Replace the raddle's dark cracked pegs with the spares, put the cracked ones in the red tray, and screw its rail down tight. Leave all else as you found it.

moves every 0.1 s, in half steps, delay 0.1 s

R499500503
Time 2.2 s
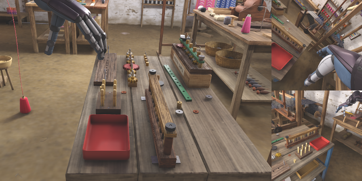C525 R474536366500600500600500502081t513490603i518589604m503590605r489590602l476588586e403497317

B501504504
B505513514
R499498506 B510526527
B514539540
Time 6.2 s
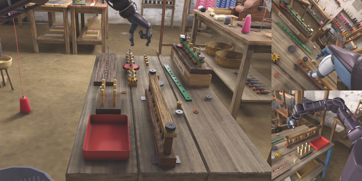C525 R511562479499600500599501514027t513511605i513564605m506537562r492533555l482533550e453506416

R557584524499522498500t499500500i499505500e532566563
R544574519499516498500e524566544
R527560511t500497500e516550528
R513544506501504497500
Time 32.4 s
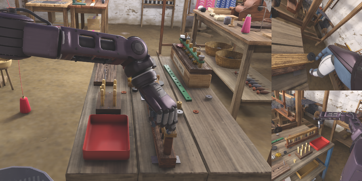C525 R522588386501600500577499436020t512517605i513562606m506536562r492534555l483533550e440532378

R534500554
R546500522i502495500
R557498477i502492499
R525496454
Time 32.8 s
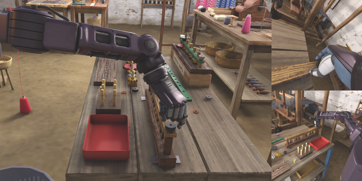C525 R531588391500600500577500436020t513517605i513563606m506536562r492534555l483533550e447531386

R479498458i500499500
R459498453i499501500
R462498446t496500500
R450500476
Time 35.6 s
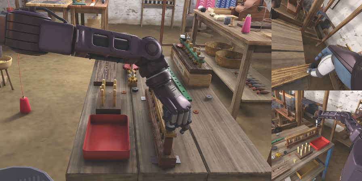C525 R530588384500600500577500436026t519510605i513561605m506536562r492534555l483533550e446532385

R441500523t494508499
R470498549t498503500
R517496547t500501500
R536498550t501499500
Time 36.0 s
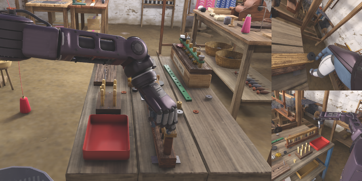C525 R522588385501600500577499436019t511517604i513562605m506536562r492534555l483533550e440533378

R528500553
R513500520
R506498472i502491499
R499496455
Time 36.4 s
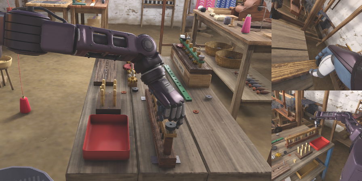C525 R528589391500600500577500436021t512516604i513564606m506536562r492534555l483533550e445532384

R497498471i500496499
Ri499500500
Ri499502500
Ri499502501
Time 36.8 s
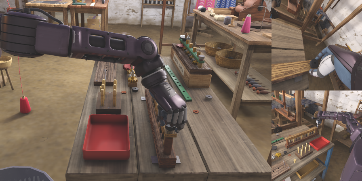C525 R528588386500600500577500436019t512516604i513560605m506536562r492534555l483533550e444532383

hold
R493498500e499494498
R467498498
R447498497
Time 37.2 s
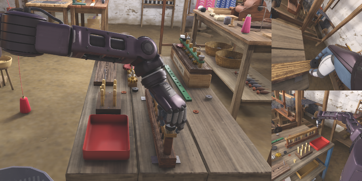C525 R527588386500600500577500436020t512516604i512562606m506536562r492534555l483533550e444532383

R472498504
R515498519
R538498542
R534500554
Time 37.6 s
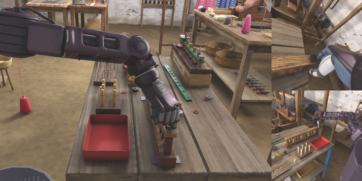C525 R524588387500600500577500436021t512516604i511564606m506536562r492534555l483533550e442532380

R544500523i502495499
R555498478i502492499
R525498452i501497499
R481498457i500500501
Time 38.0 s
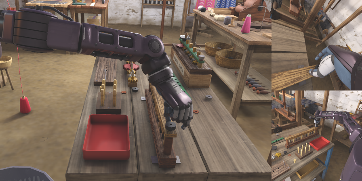C525 R533588389500600500577500436020t512516604i513561605m506536562r492534555l483533550e448532388

R459498453
R462498446t496501500i500501500
R451500477
R440500526t495508500
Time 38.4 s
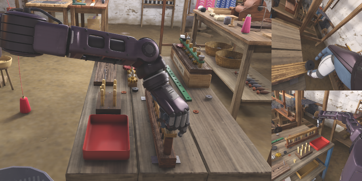C525 R528588380500600500577500436024t514513605i513562605m506536562r492534555l483533550e444532383

R470498552t499503500
R514496546t500501500
R535498549e540488545
R533500553t501499500e537486545
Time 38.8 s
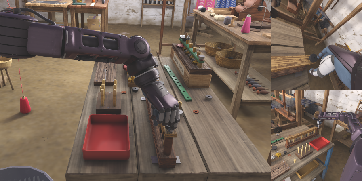C525 R524588387500600499577499436020t512517605i512564605m506536562r492534555l483533550e441532379

R546498522e537498548
R558498478i501492500e537510552
R525498454
R479500458i500499500
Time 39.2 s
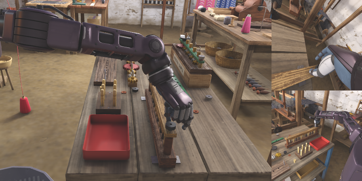C525 R534588389500600500577500436020t513517605i513562605m506536562r492534555l483533550e449532389

R459498453
R462496446i500501500
R451498477
R440500526t494508499
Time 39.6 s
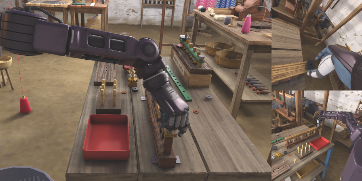C525 R528588380500600500577500436024t514512605i513562605m506536562r492534555l483533550e444532383

R468500550t498503499
R514496546t500501500
R538498549
R534500554
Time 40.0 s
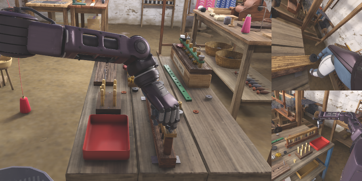C525 R524588387500600499577499436021t512517604i511564605m506536562r492534555l483533550e441532380

R544500523i502495500
R555498478i502492500
R527498453i500497500
R481498457i499500500
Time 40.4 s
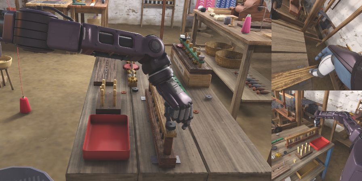C525 R534588389500600500577500436020t512517605i513561605m506536562r492534555l483533550e449532389

R459498453
R459496446i500501500
R451498480t495506499
R442500529
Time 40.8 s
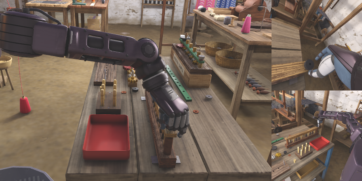C525 R528588381500600500577500436024t513512605i512562605m506536562r492534555l483533550e444533382

R471498551t500501500
R514498546e523488528
R535498549
R533500553
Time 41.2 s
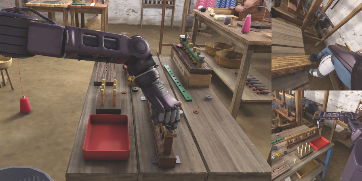C525 R525588387500600500577499436022t512516605i512566605m506536562r492534555l483533550e441532380

R542500520i501494500
R554498473i501493500
R527498453i500498500
R481498457
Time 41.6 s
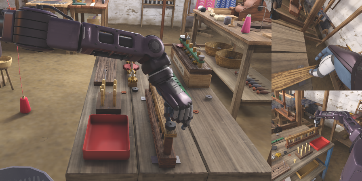C525 R534588388500600500577500436020t512516605i513561606m506536562r492534555l483533550e449531389

R460498455i500501500
R460496447
R452500479t496507499
R442500529
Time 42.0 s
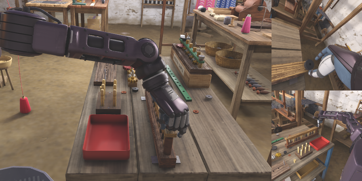C525 R528588380500600500577500436022t513514605i513562606m506536562r492534555l483533550e444532383

R470498552t500501500
R514496546
R535498549
R533500553
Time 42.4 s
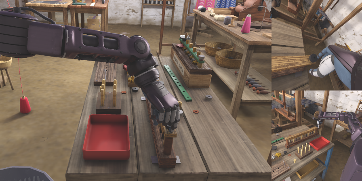C525 R525588387500600499577499436022t512516605i512565606m506536562r492534555l483533550e441532380

R543500522
R554498473i500493499
R525498454i500498500
R481498457
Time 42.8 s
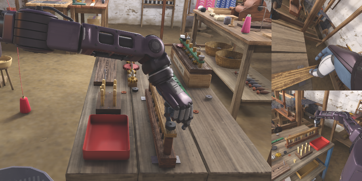C525 R534588388500600500577500436020t512516605i513561605m506536562r492534555l483533550e449532389

R460496455i500501500
R466498448
R482500483t496507499
R492500534e502488503
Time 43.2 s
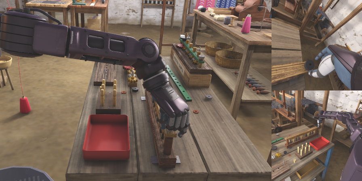C525 R528588380500600500577500436022t512514605i513562605m506536562r492534555l483533550e444533383

R496498548t500502500e507488510
R496496529t501500500
hold
hold
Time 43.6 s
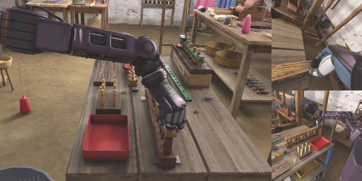C525 R528588386500600500577500436020t512517604i513562605m506536562r492534555l483533550e444531383

hold
R499494503500506500500t500505500i500495500
R501492502500510500500
R501492502500510500500
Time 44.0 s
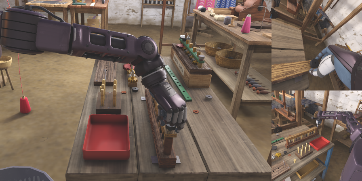C525 R528588386500600500576500435017t513519604i513560605m506536562r492534555l483533550e445531383

Rt500504500i500495500
Rt500499500i500495500
Rt500501500i500499500
Rt501507498i501495498r500500499
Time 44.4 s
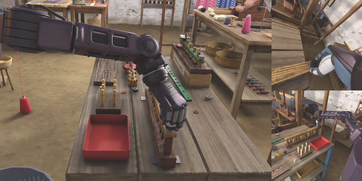C525 R528587386500600500574500432014t512519605i513556606m506536562r492534555l483533550e445531384

Rt501513497i501491497m500500498r500500498l500500498
R497496502t501515496i502488496m500500497r500500497
R497494502500498500500
R498492501500486500500i502488497m500500497r500500498l501500498
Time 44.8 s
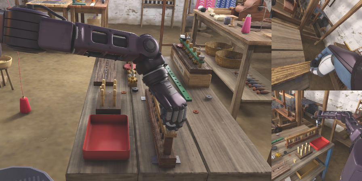C525 R528587386500600500574500432012t513522604i513556605m506536560r492534553l482533548e445531384

R498494501500472500500m500500497r500500498
R498496501500462500500r500500498l500500498
R497498499500460500500i501487496m500500497r500500498l500500498
R498498501500460500500
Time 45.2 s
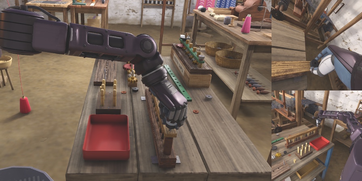C525 R528587386500600500585500447011t513522604i513556605m506536557r492533551l482533546e443531382

R497496502500462500500m500500497r500500498l500500498
R497494502499476498500
R498490501
R498486501500498500500m500501499r500501499l500501499
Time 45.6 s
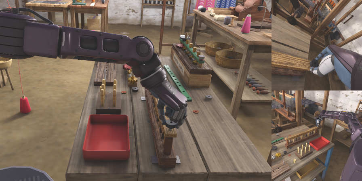C525 R528586386500600499594500465011t513522604i512556605m506536554r492533549l482533544e441532379

R497480502
R490476507
R479474516
R460482529500494500500r500501499l500501499
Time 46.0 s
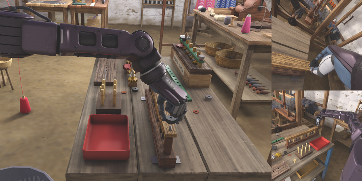C525 R527583387500600500594500465012t513522604i512556605m506537553r492534548l482534543e440531378

R442494546500488500500
R426506566500482500500
R422512581500480500500
R428520594500478500500r499501499
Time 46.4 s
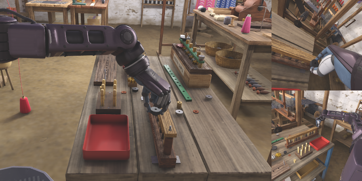C525 R516582396500600499596500473012t513522604i512556605m506537553r492535547l482535543e434532372

R437528600501478502500
R443534605501478502500e506498506
R446534606501478502500e515492512
R446532606501478502500
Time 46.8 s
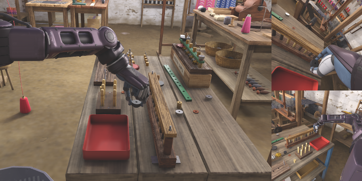C525 R505587414500600499599500487012t513522604i512556605m506537553r491536547l482535542e432534371

R447534605501478502500
R450542601500478500500
R455554590500480500500
R467574565500486500500
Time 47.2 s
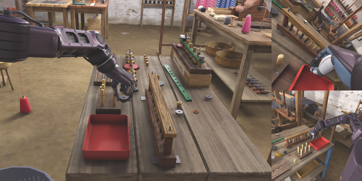C525 R495595434500600499600500501012t513522604i512556605m506537553r491536547l482535542e438533376

R481588537
R493586514
R496572505
R497548502
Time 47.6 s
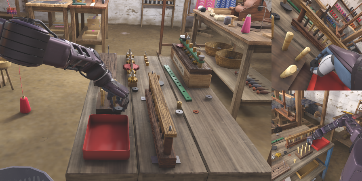C525 R492610440500600499600500505012t513522604i512556605m506537553r491536547l482535542e444537382

R498530501
R498512501
R500504500
hold
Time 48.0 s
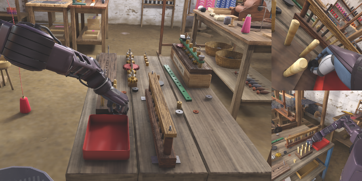C525 R492616441500600499600500506012t513522604i512556605m506537553r491536547l482535542e445540384

hold
hold
hold
Rt499512497
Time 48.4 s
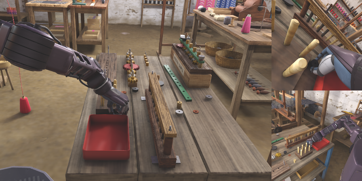C525 R492616440500600499600500505012t513522604i512556605m506537553r491536547l482535542e445540384

hold
hold
Rt501506499i501493499
Rt501500500i500500501
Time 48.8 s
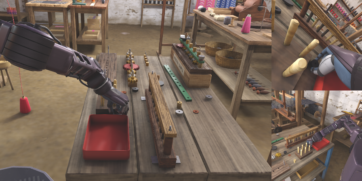C525 R492616440500600499600500505012t511522604i512556605m506537553r491536547l482535542e445540384

Rt501498500i500502500
Rt501496500i500504500
Rt500492500i500508499m500500502r500500501l500500501
Rt500493500i500508500m500500505r500498505l501498504
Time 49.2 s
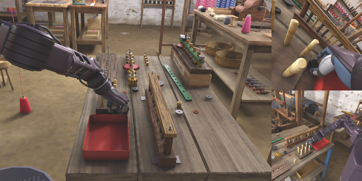C525 R492616440500600499600500505017t512519604i512559605m506537553r491536547l482535542e445540384

Ri500505500m500499506r500499504l500499503
Rm500499506r500498504l501498505
Rm499500505r500500504
Rl501499503
